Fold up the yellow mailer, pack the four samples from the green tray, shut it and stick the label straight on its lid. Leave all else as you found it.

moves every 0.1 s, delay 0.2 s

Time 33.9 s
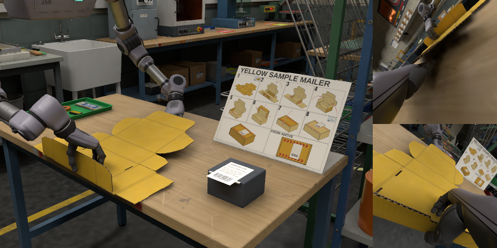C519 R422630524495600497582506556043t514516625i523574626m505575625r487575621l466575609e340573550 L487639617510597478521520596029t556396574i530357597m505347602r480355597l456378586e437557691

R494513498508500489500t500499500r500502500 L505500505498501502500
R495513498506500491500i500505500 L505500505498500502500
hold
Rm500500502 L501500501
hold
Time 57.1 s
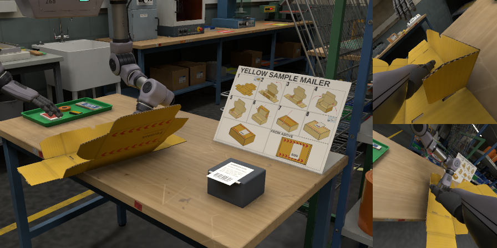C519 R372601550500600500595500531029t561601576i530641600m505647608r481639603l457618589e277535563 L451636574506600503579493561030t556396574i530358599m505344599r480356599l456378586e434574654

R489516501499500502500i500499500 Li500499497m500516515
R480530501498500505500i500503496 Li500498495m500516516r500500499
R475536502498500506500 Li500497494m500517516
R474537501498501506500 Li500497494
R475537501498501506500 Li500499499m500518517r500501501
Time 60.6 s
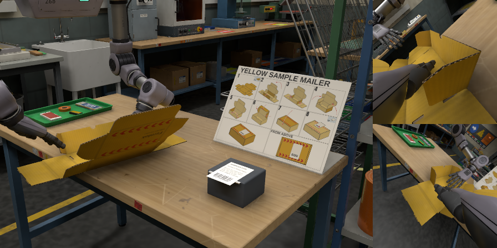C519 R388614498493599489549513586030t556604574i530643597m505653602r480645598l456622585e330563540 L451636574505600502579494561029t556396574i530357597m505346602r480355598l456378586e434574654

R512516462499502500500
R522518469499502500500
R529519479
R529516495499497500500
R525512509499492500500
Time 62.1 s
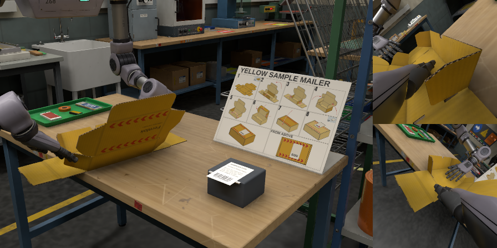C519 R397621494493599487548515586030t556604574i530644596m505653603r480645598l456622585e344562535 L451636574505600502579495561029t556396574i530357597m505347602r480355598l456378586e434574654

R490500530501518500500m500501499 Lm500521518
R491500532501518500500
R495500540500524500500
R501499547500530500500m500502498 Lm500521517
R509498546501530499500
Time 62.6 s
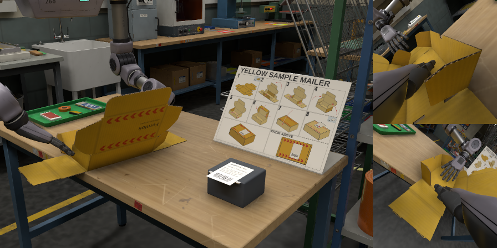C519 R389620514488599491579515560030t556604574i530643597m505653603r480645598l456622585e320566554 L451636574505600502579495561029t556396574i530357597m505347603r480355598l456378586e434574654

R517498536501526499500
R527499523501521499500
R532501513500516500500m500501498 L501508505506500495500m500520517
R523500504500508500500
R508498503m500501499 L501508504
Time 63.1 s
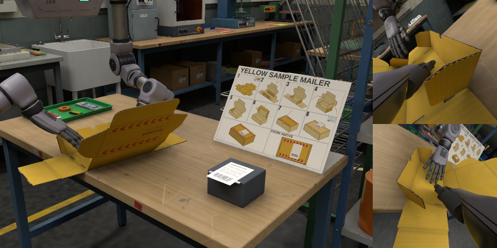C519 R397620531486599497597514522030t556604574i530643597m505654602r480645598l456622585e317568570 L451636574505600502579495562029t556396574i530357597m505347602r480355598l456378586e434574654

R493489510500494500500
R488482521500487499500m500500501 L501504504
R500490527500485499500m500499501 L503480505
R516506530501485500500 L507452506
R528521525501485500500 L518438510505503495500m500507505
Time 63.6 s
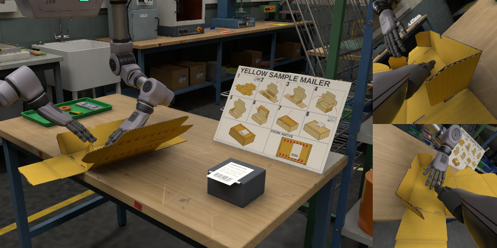C519 R399615536487599495595513529031t556604574i530643597m505655601r480645598l456622585e320569574 L451635574505600503579494562028t556396574i530357597m505350605r480355598l456378586e434574654

R528532515501485500500m500499500 L527438514504506496500m500490492
R523540506501485499500 L537446520503507498500m500485488
R518542500500487499500 L547457525503508498500
R511535497500490499500 L557468523503508498500m500491491
R505522496500494500500 L559477516503507498500m500494494
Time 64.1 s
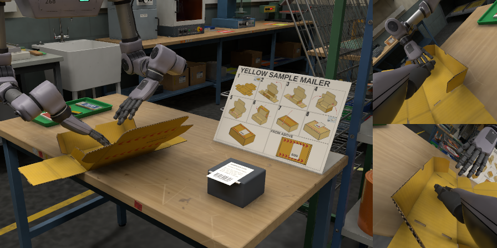C519 R412632545489599493582513556030t556604574i530643597m505653602r480645598l456622585e340574583 L467604583512599508583485553026t556396574i530357597m505353608r480355598l456378586e453571659

R499512497m500499502 L539487508502505499500
R498508500499499502500m500498504r500501499 L516495504
Rm500496506
Ri500498502
Ri500497503m500495507r500499501
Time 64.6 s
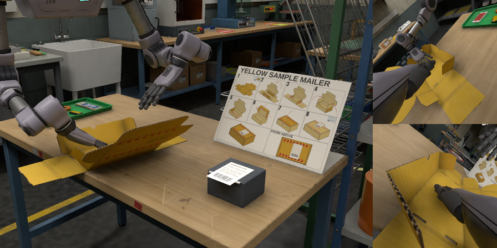C519 R414637543494600495579508561033t556604574i530645595m505659595r480647595l456622585e342574580 L483598587514599509587483547029t556396574i530357597m505347602r480355598l456378586e470566661

Ri500497503m500494508r500498502
Rm500493509 L500500502
Ri500498503m500490512r500498502
Ri500497504m500489513r500496503
Rm500489513r500496503
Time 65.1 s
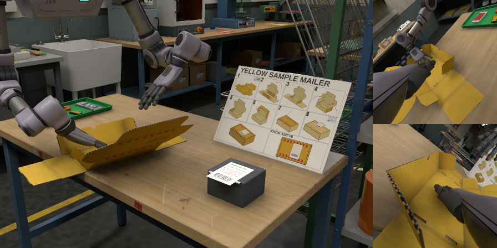C519 R414637544494600495579508561033t556604574i530644596m505658596r480646595l456622585e342574580 L483597587515599509587483547029t556396574i530357597m505347602r480355598l456378586e470566661

Rm500488513r500497503
R497506501m500487514r500497502
Rm500487514r500497503 Lt503502501i500502502
Rm500487514 Lt518518511i499509510m500506506r500502502
Rm500486515r500499502 Lt521547530i498518517m500521516r501509509l501503504
Rr500499502 Lt501576544i497527521m500532518r502522517l502509510
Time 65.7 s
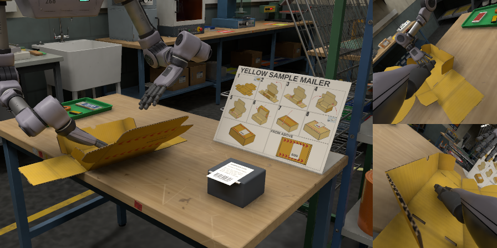C519 R414636544495600495579507561031t556604574i530643598m505656598r480643598l456622585e342574580 L483597588515599509587483547031t560399576i530359600m505348603r480356598l456378586e470566661

Rm500485515 Lt458591541i497527517m500537516r503526518l504517515
Ri500499501r500498503 Lt444574523m500524509r503527514l504516513
Rm500485515 Lt453545505i499511505m500515504r502519508
Rm500484516r500499502 Lt480520497l501504503
Rm500484516r500501500 Lt490508497m500504500
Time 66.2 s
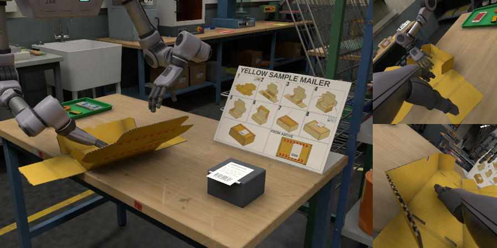C519 R415636544495600496579506561030t556604574i530642598m505655599r480643599l456622585e341574580 L483597588515599509587483547095t531499626i526391623m505389625r483387619l460395601e470566661

Ri500501500m500483516r500501499 Lt495503499l500501501
Rm500483517
Rm500482517
Ri500500499m500482517r500501499
Ri500501498r500502498 L500502497498498502500t500497501i500503501m500503500r500503500l500502501
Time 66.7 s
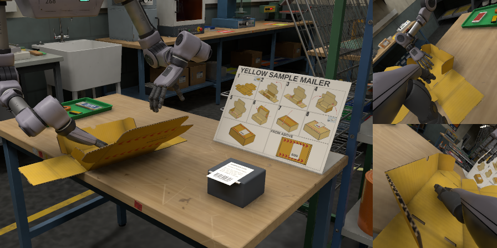C519 R415636544496600496579506561030t556604574i530643598m505655600r480643600l456622585e341574580 L484597588515599509587483547096t515512623i526394624m505394625r484394622l460398603e470566661

Ri500500499m500481517 L501506489493494508500t500496501i500505501m500501500
Rr500501498 L502510482488491513500t500499500i500503501r500501500l500501500
Rr500503496 L503511480487490515500t500498500i500503500m500503500r500502500l500501501
Rm500480518r500502497 L503512480486490515500t500496500i500504500m500505500r500505500l500502501
Rr500501498 L503512480486490515500t500495501m500505500
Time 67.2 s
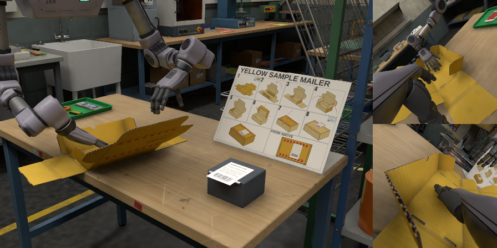C519 R415636544496600496579506561030t556604574i530643597m505654600r480644599l456622585e341574580 L484601580498600496582504557096t515510624i526398625m505395625r484396622l461400604e470565661

L503513481486490515500t500493501i500505500m500505500r500505500l501503502
Rm500480518r500499500 L504513482486490514500m500505500r500504500l501505502
Rr500502498 L504514484486490515500t500495500i500505500m500505500r500505500l501506503
Rm500479518r500502497 L505517486486490515500t500496500m500505500r500505500l501505502
L504522488488491513500t500494500i500504500m500502500r501506500l501505502
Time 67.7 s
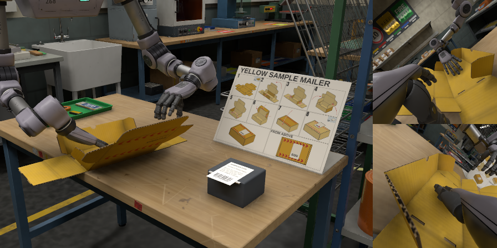C519 R415636544496600496579506561030t556604574i530643597m505654601r480643600l456622585e341574580 L485607569473591469564541565081t515501625i525406625m505404625r485404622l462405607e468567658

Rm500479519 L502533489491493509500t499500500i500501500r500501500l500498499
L498534490495496505500t500498500i500503500m500503500r500502500l500499500
L492521490498498502500t500496500i500505500m500505500r500504500l500502501
Rm500478519r500502496 L487506493t500496500m500505500l502507502
L486495499t500496500i500505500m500505500r500505500l502509502
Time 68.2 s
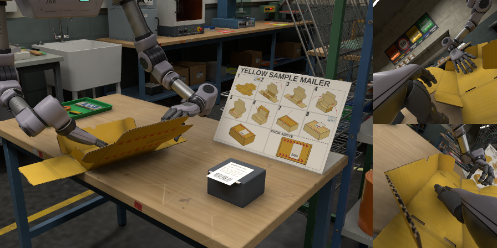C519 R415636544496600496579506561030t556604574i530643597m505654601r480643600l456622585e341574580 L485620563463581454549559564072t515497625i524411625m505409625r485409622l462407608e465569649

Rr500503496 L485491504501500499500t500496500i500505500m500505500r500505500l501504501
Rr500503495 L484492505504500497500i500505500m500505500r500505500l501503500
Rr500503495 L482494504508501495500t500494500i500505500m500505500r500505500l501504500
Rm500478519r500504493 L480497501510502494500t500501500i500505500m500505500r500505500l501503500
Rr500503496 L480499499512502493500i500505500m500505500r500505500l501503500
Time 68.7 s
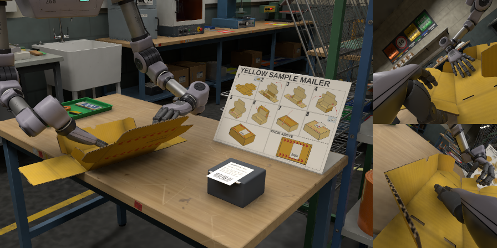C519 R415636544496600496579506561030t556604574i530643597m505654601r480643600l456622585e342574580 L477617564468585459552553567059t515491625i524418625m505416625r486417622l464417610e459570655

L481500497512501493500i500505500m500505500r500505500l501503500
Rr500501498 L484500495512501493500i500505500m500505500r500505500
Rm500477519 L485503496512501493500i500504500m500505500r500505500l501503500
Rr500502497 L486505497512501492500i500505500m500505500r500505500l501505500
L487507498512501493500i500504500m500505500r500505500l501503500
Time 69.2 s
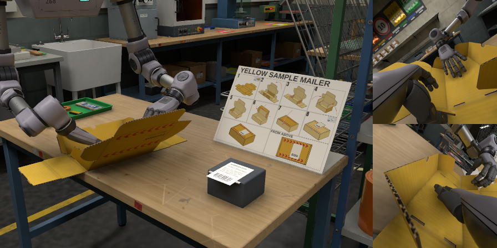C519 R415636544496600496579506561030t556604574i530643597m505654601r480643600l456622585e342574580 L470617563478595477559531574055t514494624i523425625m505423625r487424622l465421610e454572655

Rr500499500 L489507498512502493500i500505500m500505500r500505500l501504500
L491506498512501493500i500504500m500505500r500505500l501503500
Rr500501498 L493505498512501492500i500505500m500505500r500505500l501506500
Rr500503497 L494505499512501492500i500504500m500505500r500505500l501504500
R494508499496501507500r500503496 L495504499510501494500i500505500m500505500r500505500l501505500
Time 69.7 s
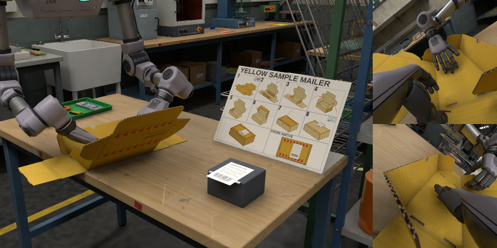C519 R415636544496600496579505561029t556604574i530643597m505653602r480642602l456622585e342574580 L465621563494600502563503577047t515494625i522433625m505432625r487432622l467428610e448573648

Rr500503496 L497502500506501497500i500505500m500505500r500505500l501505500
R494508499m500478519r500503496 L499501501i500505500m500505500r500505500l501506500
Rr500501498 L500501501i499505500m500505500r500505500l501506500
Rr500503496 L499502502i499505500m500505500r500505500l501506500
Rm500478519r500499500 Li499506500m500505500r500505500l501507500
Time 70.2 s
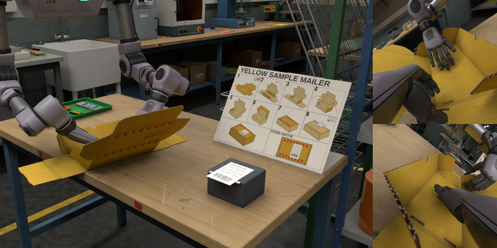C519 R415636544496600496579506561030t556604574i530643597m505653602r480643600l456622585e341574580 L464622564500599512564491576040t515494625i522439625m505438625r488439622l468435610e446573644

Rr500502497 L499501502i499506500m500505500r500505500l501507499
Rr500503496 Li499506500m500505500r500505500l501507499
Lm500505500r500505500l501505500
Rr500503495 Lt501487499i500504498m500501499r500505500l501505500
Rr500503495 Lt501477498i499507496m500502498r500504500l501504500
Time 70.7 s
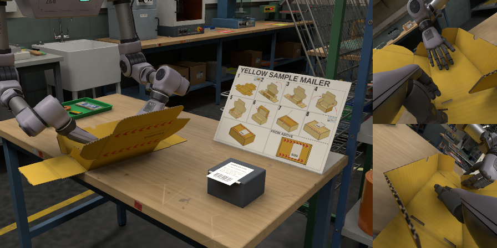C519 R415636544496600496579506561030t556604574i530643597m505653602r480642601l456622585e341574580 L464623564500599511564491576032t515494625i521447626m505446626r489447622l470445609e446573645

Rr500503494 Lt502467494i499512494m500504497
Rr500504493 Lt502468491i499513493m500506496
Rr500503495 Li499509495l500502499
Rr500500501 Lt502477492i499513495m500509498r501507497l500504499
Rr500498504 Lm500508499
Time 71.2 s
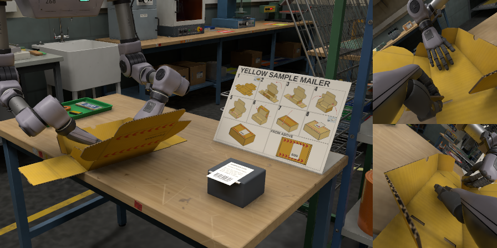C519 R415636544496600496579506561030t556604574i530643597m505654601r480646595l456622585e341574580 L464623564500599511564491576000t516469622i520457621m505452622r489450622l471448610e446573645

Rm500477519r500498503 Lt502477492i499514494m500509499
Lt503472490
Rm500477520 Lt504470489i499511494l500503499
Lt503472491i499509495m500505498r500504498l500503499
Lt501487497i500504498m500502499r500502499l500501500
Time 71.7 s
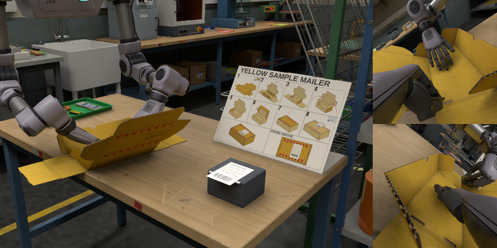C519 R415636544496600496579506561030t556604574i530643597m505654602r480645597l456622585e341574580 L464623564500599511565491576000t515471623i520460622m505456624r489452622l471449610e446573645

Rm500476520 Lt500501500i500501500m500500499r500500499l500499500
Rm500477520 Li500501500m500500499r500499500
Lt500501499i500499500m500499499l500499500
Rm500476519 Lt500500499m500499500r500499500l500499500
Rm500477519 Lt500500499i500497501m500497500r500498500l500498500
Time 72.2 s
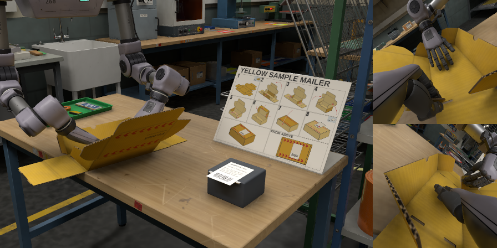C519 R415636544496600496579506561030t556604574i530643597m505654602r480645597l456622585e341574580 L464623564500599511564491576002t515474624i520459622m505455623r489451622l471448610e446573645

Lt500504500i501493502m500493501r499494500l499494500
Rm500477519 Lt500505500i501484503m500488501r499493500l498489500
Lt500504501m500488501r499489500l498492500
Lt501502501i501486501m500489501
Lt501500501r499493500l499497500
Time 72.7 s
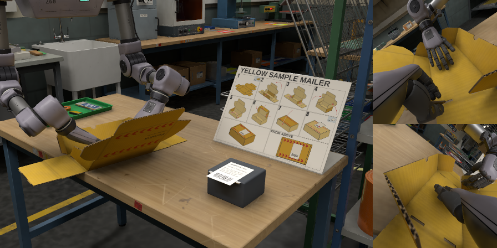C519 R415636544496600496579506561029t556604574i530643597m505653602r480645597l456622585e341574580 L464623564500599511564491576020t514480623i521445625m505444624r488443622l469439610e446573645

Lt501498501i500495500m500496501
hold
Lt501497500
L496498499502500499500t501497500
L493495498505499498500t501497500
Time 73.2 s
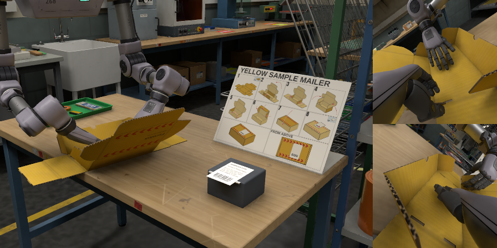C519 R415636544496600496579506561029t556604574i530643597m505653602r480645597l456622585e341574580 L464623564500599511564491576028t515480625i522437625m505437625r488436622l468436610e446573645

L491494497506499497500t501497500
L490496497507499497500
L492500497505500498500t500497499
L496503496502500499500
L501506496
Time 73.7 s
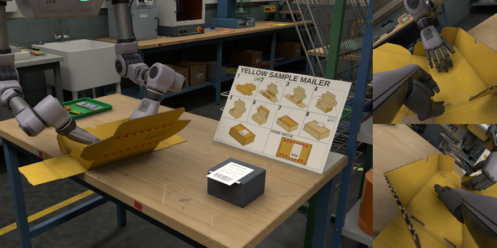C519 R415636544496600496579506561029t556604574i530643597m505653602r480645597l456622585e341574580 L461621564504598521563481576026t516478625i522437625m505437625r488436622l468436610e442574641

L502506496t500499500
L501504497
Lt499500500
Lt499500500
Rm500478519 L499501500
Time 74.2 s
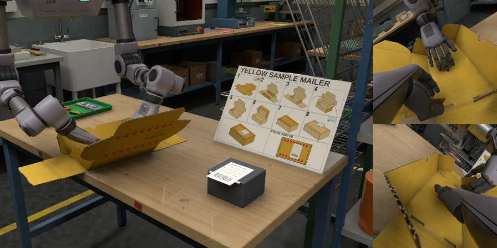C519 R415636544496600496579506561029t556604574i530643597m505653602r480645597l456622585e341574580 L462623562505598521563480576025t515477624i522437625m505437625r488436622l468436610e442573638

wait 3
Rm500477519
hold
hold
Lt500500501
hold
hold
Lt500499500
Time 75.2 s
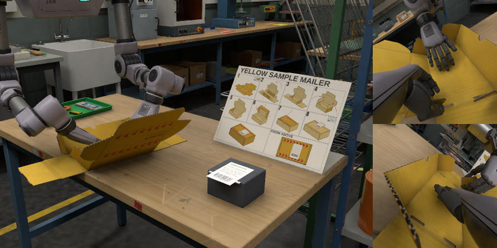C519 R415636544496600496579506561029t556604574i530643597m505653602r480645597l456622585e341574580 L462623562505598521563481576026t515478625i522437625m505437625r488436622l468436610e442573638

L498500501
L495496503
L492493505
Rm500478518 L493496505
L497501502t501499499
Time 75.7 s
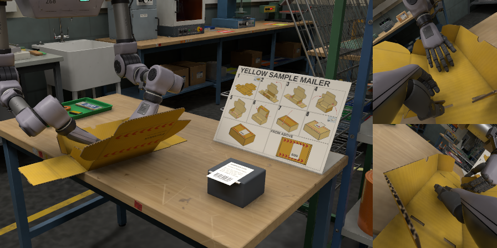C519 R415636544496600496579506561029t556604574i530643597m505653602r480645597l456622585e341574580 L461622563505598521563481576027t514479625i522437625m505437625r488436622l468436610e441573639

L501507499
L504510497
L503507498
hold
hold
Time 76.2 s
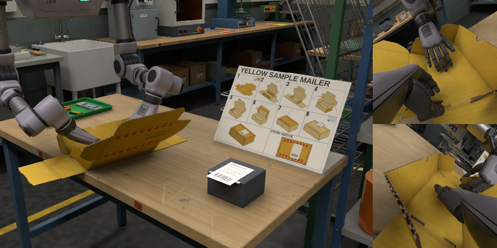C519 R415636544496600496579506561030t556604574i530643597m505653602r480645597l456622585e341574580 L461624563505598521563480575027t515479625i522437625m505437625r488436622l468436610e441574640

Lt500498500
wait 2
L498501499
L497501499
hold
Lt499498500
Rm500478519
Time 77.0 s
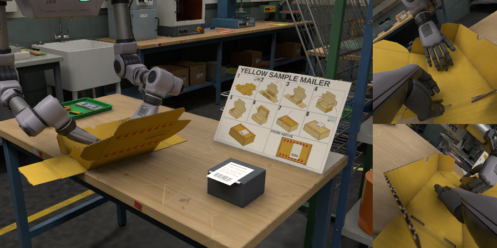C519 R415636544496600496579506561029t556604574i530643597m505653602r480645597l456622585e341574580 L461625563505598521563481576026t515478625i522437625m505437625r488436622l468436610e441574639

hold
Lt500499500
L499500500498500499500
L499500500495500496500
L499499500494500495500t500496500i500502500m500503500r500504500l501505500
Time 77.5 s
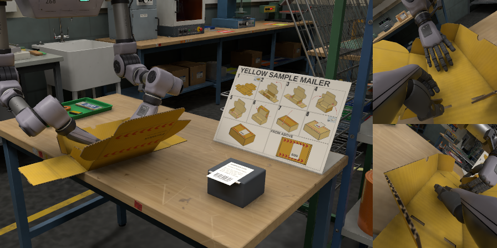C519 R415636544496600496579506561030t556604574i530643597m505654601r480645597l456622585e341574580 L460624563505598521563481576026t514478625i522437625m505437625r488436622l468436610e441574639

Li500504500m500505500r500505500l501506500
L499500500r500505500l501506500
Lt501498499i500504500m500505500r500505500l501507499
Li500504500m500505500r500505500l501507499
Rm500477519 Li500504500m500505500r500505500
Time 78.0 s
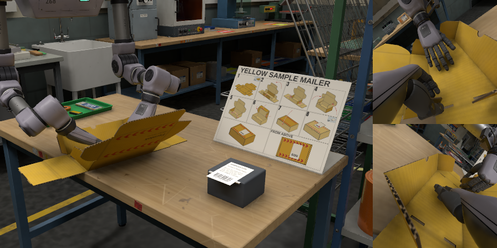C519 R415636544496600496579506561030t556604574i530643597m505654601r480645597l456622585e341574580 L461624562510598515562482577019t515476625i521441625m505442625r488442622l470443610e438574642

Lt500499500i500504500m500505500r500505500
Li500505500m500504500r500504500
Rm500477519 Li500505500m500503500
Rm500477519 Lt501490498i500503499m500501499r500504500l500502500
Lt502478494i499507496m500503497
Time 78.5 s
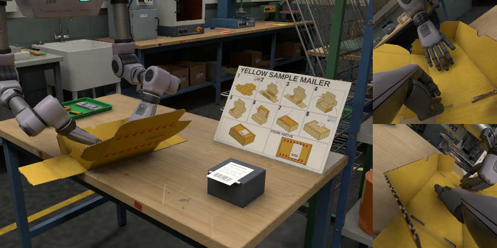C519 R415636544496600496579506561029t556604574i530643597m505653602r480645597l456622585e341574580 L461624562510598515562482577013t515476625i521447625m505448625r489448622l471448609e438574642

Lt503468488i499511493m500506496
Lt503471488i499511494m500506497
Li499514494m500508497r500506497l500501500
Lt504477490m500509496l500502500
Lt504476490i499516493m500511496
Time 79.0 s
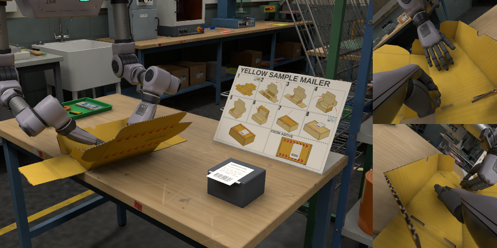C519 R415636544496600496579506561029t556604574i530643597m505653602r480645597l456622585e341574580 L461624562510598515562482577000t515462621i521451623m505450624r489450622l471450609e438574642

Lt504475489
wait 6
Rm500478519
hold
Lt505474488i499515492m500510494
hold
R495501499m500477520
R495489499
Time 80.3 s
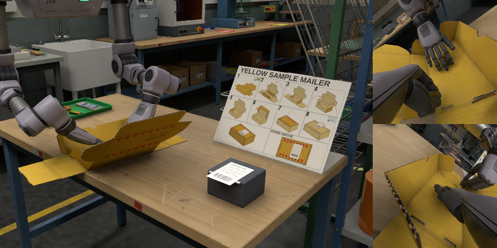C519 R415636544496600496579506561030t556604574i530643597m505654601r480645597l456622585e341574580 L460624562510598515562482577000t515463622i520452624m505452625r489452622l472451609e438574642

R494479495497501503500
R492472489499501498500m500481514
R491473486502500490500m500499501
R489478487504500482500m500515488 Lr500503499
R484487491505500478500m500519484
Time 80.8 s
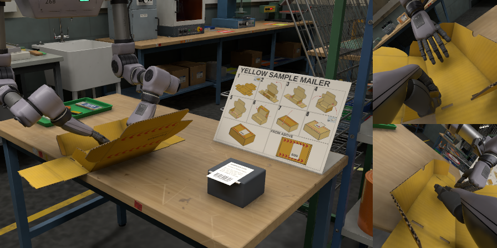C519 R413626541499600495579504561018t556604574i530643597m505630622r480645597l456622585e338574579 L460624562510598515562482577000t515463622i520452624m505452624r489453621l472451609e438574642

R478492496506500476500m500515487 Lr500501500
R475497499506500476500m500509491
R473499501506500475500m500505494
R474505504506501476500
R476512508506501476500
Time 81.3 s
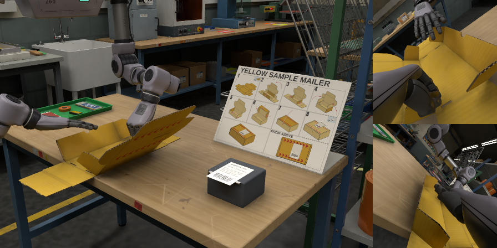C519 R403620539543590506571462559029t556604574i530643597m505652604r480645597l456622585e316568575 L460624562509598515562482577000t516463622i520452624m505453624r489454621l472451609e438574642

R477517511505501477500
R475521513505501480500
R480522509503500486500
R492521501501500494500
R501516495502500500500
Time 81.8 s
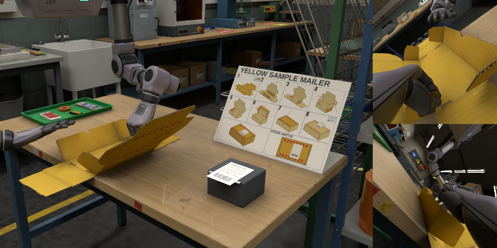C519 R392627544572568512553434554029t555604574i530643597m505653602r480645597l456622585e314567578 L460624563510598515562482577000t516463622i520452624m505453624r489454621l472451609e438574642

R505508493504500504500
R507503493506500506500 Lt504474489i499516492m500510494
R508502494506500506500
R507502494506500505500
R506503494506500505500
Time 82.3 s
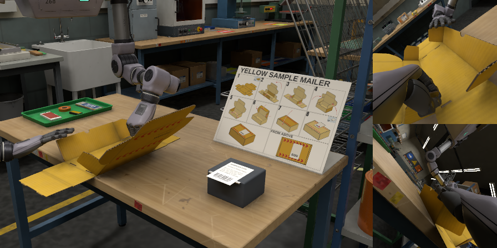C519 R394633541570569517555432549029t556604574i530643597m505653602r480645597l456622585e321570573 L460624562510598515562482577000t516463623i520452624m505453624r489454621l472451609e438574642

R507503494506500505500
R507504495506500505500 Lt504474488r500500501
R506504496505500504500
R503503498503500503500r500499501
Ri500499501 Lr500504498
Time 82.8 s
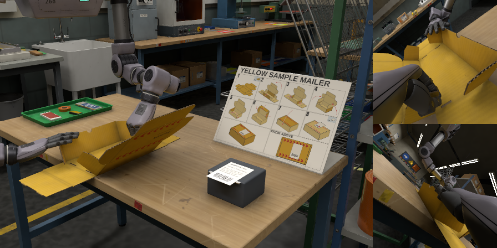C519 R397634539565572524560432542029t556604574i530643597m505653602r480645596l456623585e324570570 L460624562510598515562482577000t516463623i520452624m505453624r489454622l472451609e438574642

hold
hold
R499502502i500499502r500499501 B500499501
R499502503 L500501500500501500500 B501498503
R498502505500501500500r500499502 L500501501 B502496506
R498503507500502500500i500499501r500499502 L500500501500502500500i499517491r500502499 B503494510
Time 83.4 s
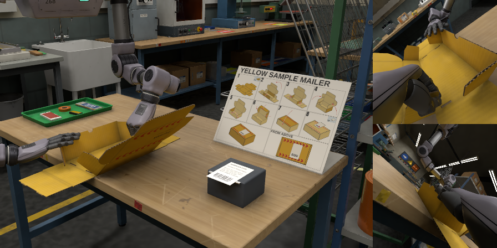C519 R397634538564573526561432541030t556604574i530643597m505653602r480645597l456623585e325571569 L460624562510598515562482577000t516463623i520452624m505453624r489455621l472451609e438574642

R497503508500503501500 L500500501500503500500 B503491513
R497503509500504501500r500499501 L500500501500503500500 B504489516
R496503511500504500500 L500501502500503500500 B504488518
R496503512500504500500r500499501 L500500502500503500500 B505487519
R496503513500504501500r500498502 L500500503500504500500 B505486521
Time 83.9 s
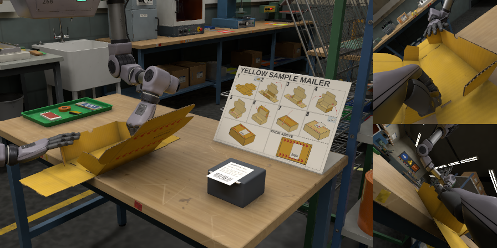C519 R397634538564572526561432541030t556604574i530643596m505653602r480645597l456622585e322570566 L460624562509598515562482577000t516463623i520452624m505453624r489455621l472451609e435574640

R496502513500504501500r500498503 L500501502500504500500 B506486522
R496502514500504500500i500499502l500499500 L500501502500504500500 B506486522
R496503513500504500500 L501500503500504500500 B506486521
R496503513500504501500r500498502 L501500503500504500500 B505486521
R496504512500504501500i500500501r500497503 L500501502500504500500 B505487520
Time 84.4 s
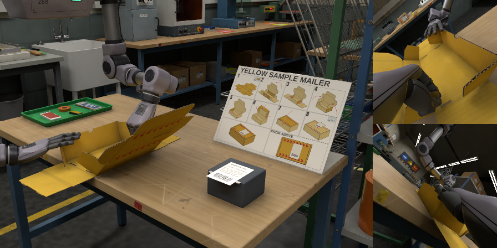C519 R398634538564572526560432541030t556604574i530644596m505653602r480646596l456622585e318569563 L460624562509598515562483577000t516463623i520452624m505453624r489455621l472451609e430574638

R496504512500504501500l500500501 L500501502500503500500 B505488518
R497504511500503501500i500498502 L501500502500502500500 B504490515
R497505510500503501500i500497503l500501500 L501500502500502499500 B503492512
R498505508 L501501502500502499500 B502494510
R499506505499501501500i500497503r500500499 B501496506
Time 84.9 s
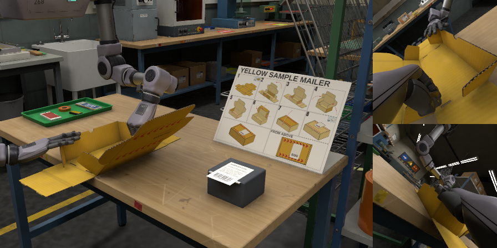C519 R398633538564572527560432541030t556604574i530645596m505653602r480643600l456622586e314567559 L461624562509598515561483577000t516463623i520452624m505452624r489454622l472451609e426574635

Ri500498502r500500498 B501498503
Ri500497503r500500498l500500499 Lt503474488m500511493r500501499
Ri500498501r500501497
Ri500497503r500502496l500499500
Ri500498501r500503494
